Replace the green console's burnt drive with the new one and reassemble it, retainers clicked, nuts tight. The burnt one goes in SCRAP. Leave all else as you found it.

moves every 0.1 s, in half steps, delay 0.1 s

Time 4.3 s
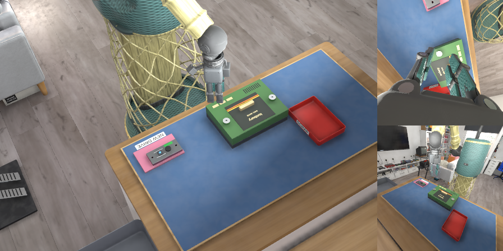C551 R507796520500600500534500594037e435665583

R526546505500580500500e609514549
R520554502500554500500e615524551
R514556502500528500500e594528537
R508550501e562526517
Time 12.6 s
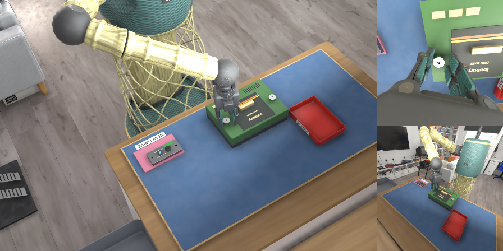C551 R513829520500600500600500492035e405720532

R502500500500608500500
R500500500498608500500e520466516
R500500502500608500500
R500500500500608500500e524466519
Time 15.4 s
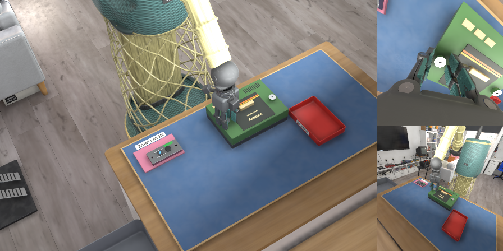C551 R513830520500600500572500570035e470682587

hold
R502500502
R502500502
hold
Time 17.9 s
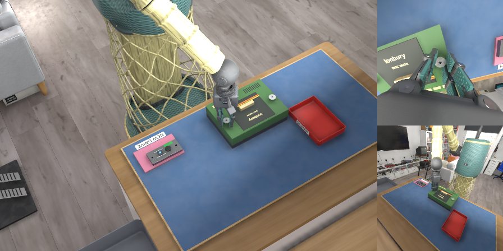C551 R513830520499600499401499487021e430691553

R503498506502382498500e437550449
R503498506502382498500
R505498507504384498500
R505498507504386498500e452550460
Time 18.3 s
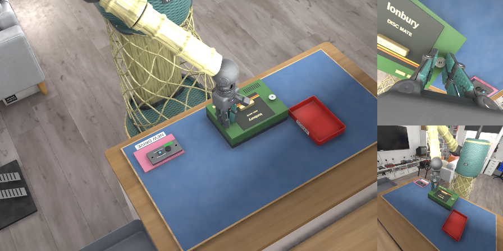C551 R513830520499600499446499416021e419701544

R505498507504386498500
R505496507504388496500e459548467
R505496507504390496500e461548469
R505496507502392498500
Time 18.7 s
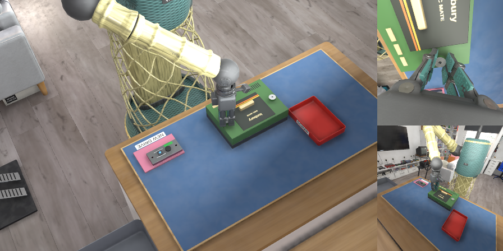C551 R513830520499600499526500403021e411710537

R505496507502390498500e472542479
R505496507502390498500
R505496507504392498500e474540481
R505496507504392498500
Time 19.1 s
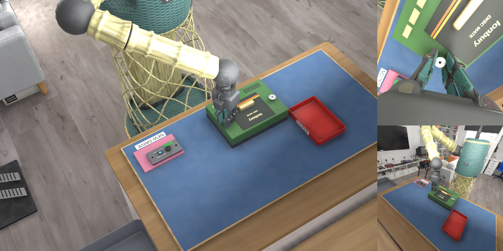C551 R512830520499600499588500452021e406718533

R505496507502390498500e480536484
R505496507502390498500
R505494507502394498500e483532488
R507494507504396498500
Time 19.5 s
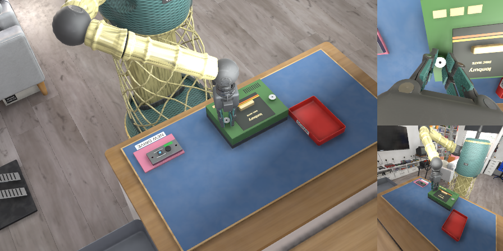C551 R512829520499600499595501530021e403724530

R507494507504396498500e485528490
R507494507502396498500e487528490
R507494507502418498500e489522493
R507494507502460498500
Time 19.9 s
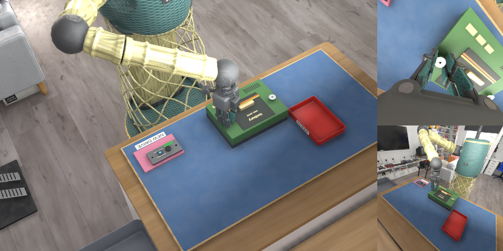C551 R512829520499600499549501587021e401730528

hold
hold
R502498502500500500500
hold
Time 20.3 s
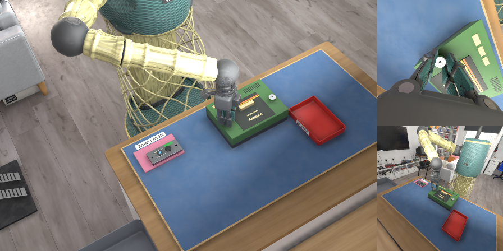C551 R512829520499600500540501592021e401730528

hold
hold
R500500500
hold
hold
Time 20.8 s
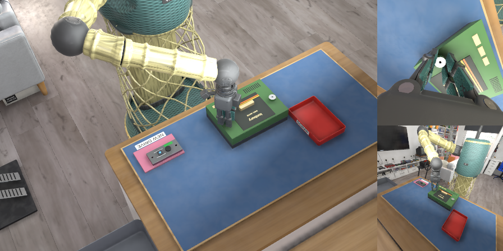C551 R512829520499600500540501592021e400730528

hold
R502500502500500500514
R504496504500504498500
R505494507500514498500
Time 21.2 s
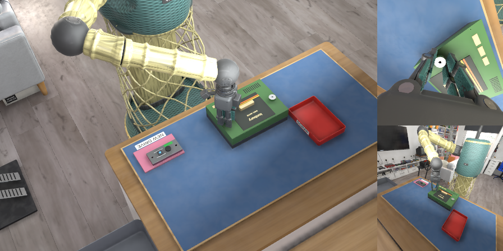C551 R513829520499600500541501591035e400730528

R504496504500548498500
R504498502500584500500e507484505
R502500500500600500500
R500502500500602500500e511476509
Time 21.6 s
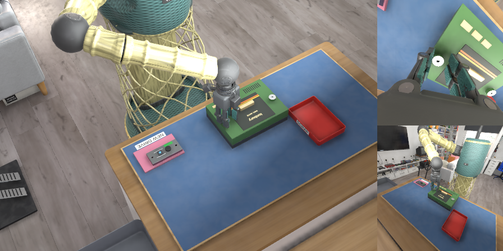C551 R513829520500600500582500558035e402726529

R500500500500604500500
R500498500500606502500e515470512
R500498502500606502500e515474510
R500500502500606502500
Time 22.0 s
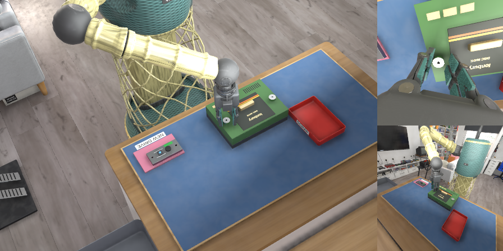C551 R513829520500600500598500483035e405720532

R500500500498608500500e519468514
R500498500498608500500
R500500502500608500500e522464519
R500500500500608502500e526466519
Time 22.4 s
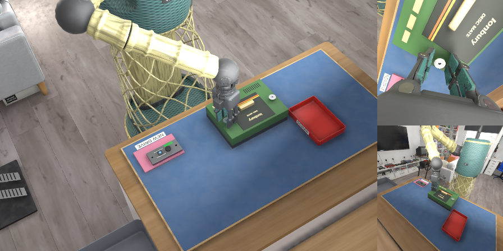C551 R513829521500600500555500417035e409713536

R500500500500608502500
R502498500500608500500e530460523
R500498500500610500500
R500500500500612502500e537458530
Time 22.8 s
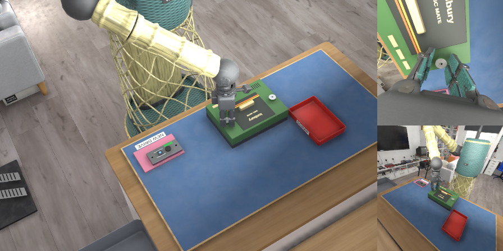C551 R513829520500600501477501403035e415704541

R500500500500612502500e541460533
R500500500498614502500e542458535
R500498502498616502500
R500500502500618500500
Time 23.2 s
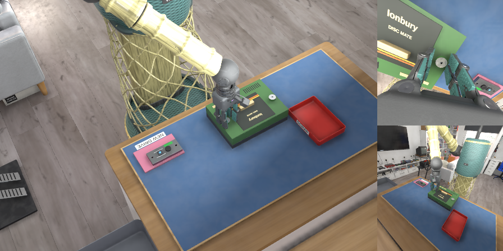C551 R513829520500600500411500454035e425695549

R500500500500618500500e555460547
R500500500500618502500
R500498500500618502500e563466551
R500498500498618502500
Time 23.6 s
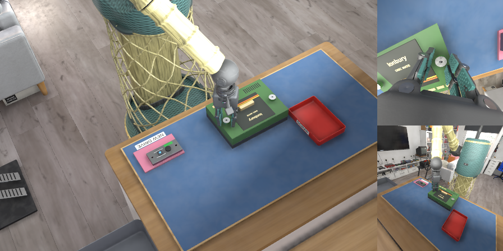C551 R513830520500600501408500540035e438686560

R500500500498618502500e564474554
R500500500498618500500
R498500500500618500500
R498500500500618502500e566490556
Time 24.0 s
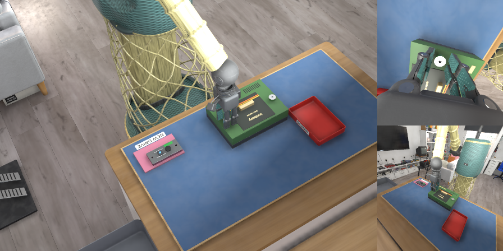C551 R513830520500600501474499597035e452682572

R500498500498616502500
R502498500498616500500e566496556
R500500500498618500500
R500500500500586500500
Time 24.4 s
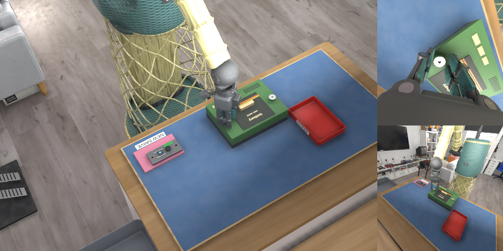C551 R513830520500600500559500581035e467681584

R500500500500538500500
hold
R498500500
R500500502500498500480
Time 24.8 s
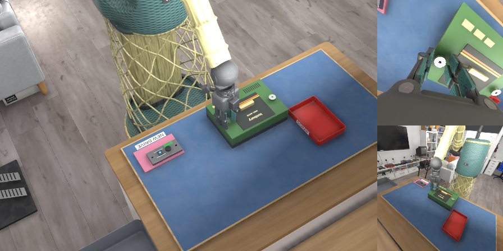C551 R513830520500600500571500570035e470681587

R502500502
hold
hold
hold
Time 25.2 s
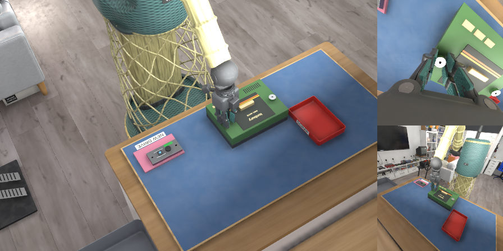C551 R513830520500600500571500570022e470681587

R502500502500470500492e478498481
R502500502500422500500
R502500502502390500500e436498446
R502500502502382500500
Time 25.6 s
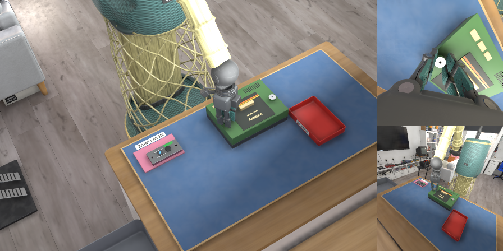C551 R513830520499600499530501595022e462681581

R502500502504380498500e425506435
R502500504504380498500e421512433
R502500504504380498500
R502500504504380498500e423522435
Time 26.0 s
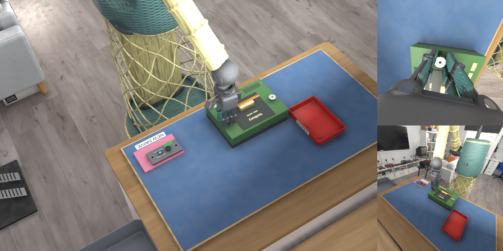C551 R513830520499600499445500583021e448683568

R504498504504382498500
R504498504504382498500e427534437
R504498504502380498500e426540439
R504498504502380498500
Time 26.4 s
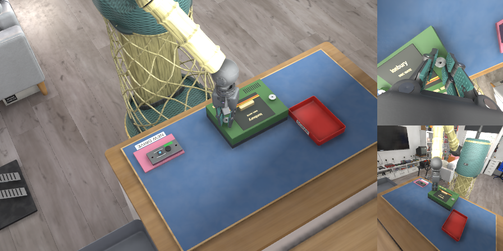C551 R513829520499600499401499510021e433689556

R504498504502380498500e436546444
R504498504504380498500
R504498504504382498500e443552451
R506498505502384498500
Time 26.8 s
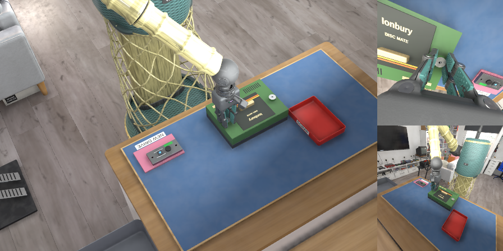C551 R513829520499600500429499429021e421698546

R505498507502386498500e452550462
R505498507502386498500
R505496507504388498500e459548467
R505496507504390498500
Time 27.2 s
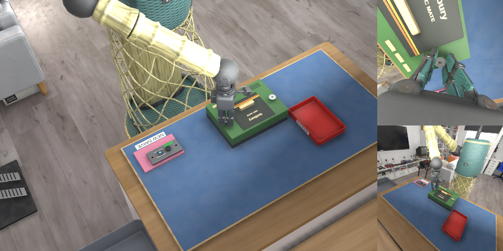C551 R513829520499600499506499400021e413707539

R505496507502390498500e467544474
R505496507502390498500
R505496507504390498500e474542479
R505496507504392498500
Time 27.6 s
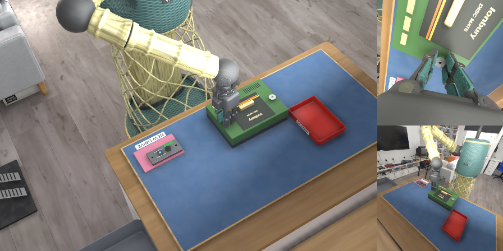C551 R512829520499600499577500436021e407716534

R505496507502392498500e478538483
R505496507502392498500
R505496507504390498500e481534486
R505494507502392498500
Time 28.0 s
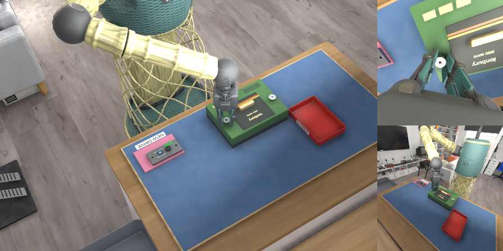C551 R512829520499600499599501511021e404723531

R505494507502394498500e485532488
R507494507502396498500
R507494507502396498500e485528490
R507494507502402498500e489526491
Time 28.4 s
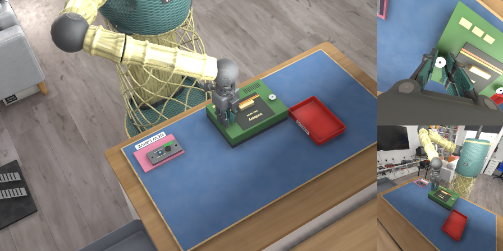C551 R512829520499600499563501577021e401728529

R507494507502438498500
hold
R507494507502496498504
hold
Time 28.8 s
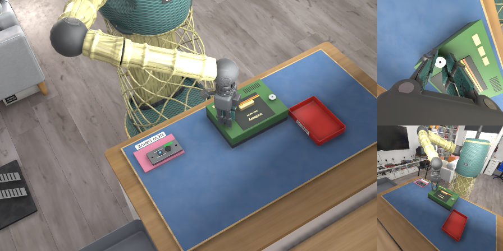C551 R512829520499600499540501592021e400730528

hold
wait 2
R502498502500500500500
hold
hold
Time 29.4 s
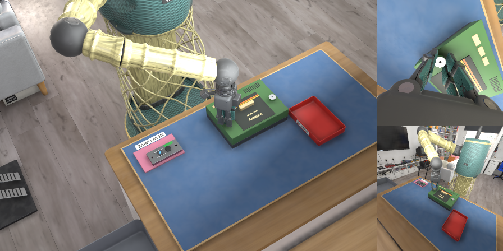C551 R512829520499600500540501592021e400730528

hold
R500500500
hold
hold
hold
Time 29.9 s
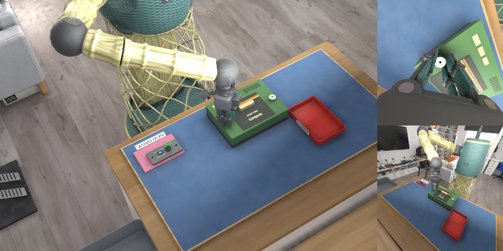C551 R512829520499600500540501592021e400730528

R504496504500504500514
R507494507500514500500
R507494507500548498500
R502498502500584500500e506484505
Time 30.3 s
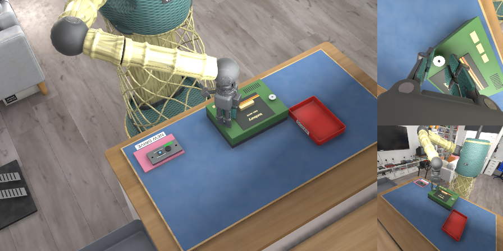C551 R513829521500600500555500584035e401729529

R500500500500600500500
R498502500500602500500e509480507
R500500502500604500500
R500498502500606502500e515470512
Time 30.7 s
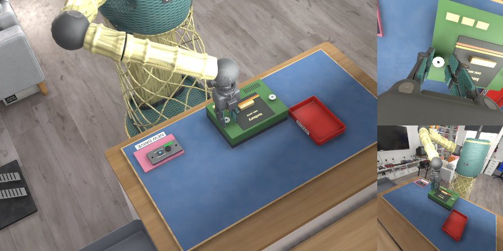C551 R513829520500600500597500523035e403724530

R502498500500608502500
R502500500498608500500e517472512
R500500500498608500500
R498500500500608500500e518468516
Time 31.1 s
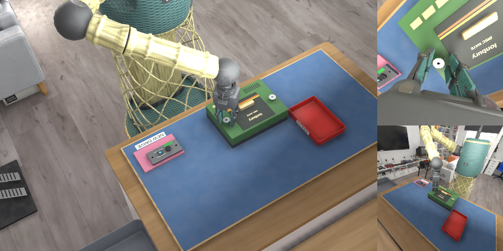C551 R513829520500600500584500445035e406717533

R500498500500606500500
R502500502500606502500e524464519
R500498500500608502500
R500500500500610502500e528462521
